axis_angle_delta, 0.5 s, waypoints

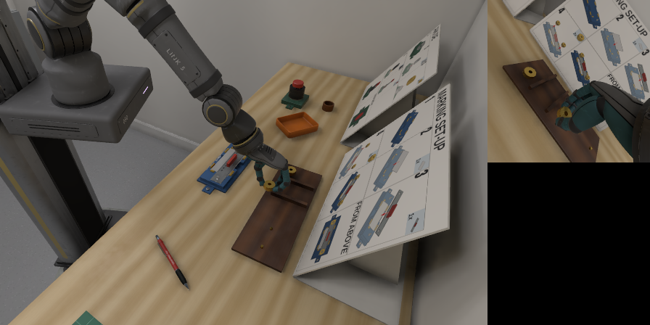R 554 -184 60, 1 -1 -100, 98 -18 1, 18, tips 13 23 105, 18 53 106, 3 54 105. Camera 512 -654 539, -3 74 -67, 100 8 4

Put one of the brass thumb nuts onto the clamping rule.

position: -4.8 1.5 0.6; rotation: -0.08 -0.07 0.99 43.2; gripper: 0.3; thumb: 0.1 1.4 -0.4; index: -0.1 -1.0 -0.3; middle: 0.0 -0.4 -0.1
